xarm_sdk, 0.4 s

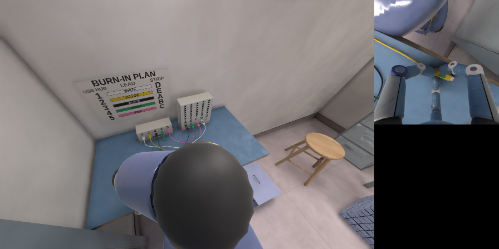R 210 237 788, 0 0 -100, 6 100 0, 12, tips 0 -12 131, 14 5 132, -15 6 132. Base. Camera 14 122 1418, 64 -25 -73, -37 -93 0
arm.set_servo_cartesian([210.0, 237.4, 787.7, -179.8, -0.2, 176.4])
arm.set_gripper_position(74)
arm.move_thumb(0.0, -12.2, 130.6)
arm.move_index(13.8, 5.2, 132.3)
arm.move_middle(-14.5, 6.0, 132.3)
base.move(0.0, 0.0, 0.0)

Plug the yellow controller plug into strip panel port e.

arm.set_servo_cartesian([209.5, 238.0, 808.1, -179.8, -0.2, 176.4])
arm.set_gripper_position(0)
arm.move_thumb(0.0, -10.5, 129.5)
arm.move_index(5.9, 2.9, 127.9)
arm.move_middle(-6.6, 3.9, 128.0)
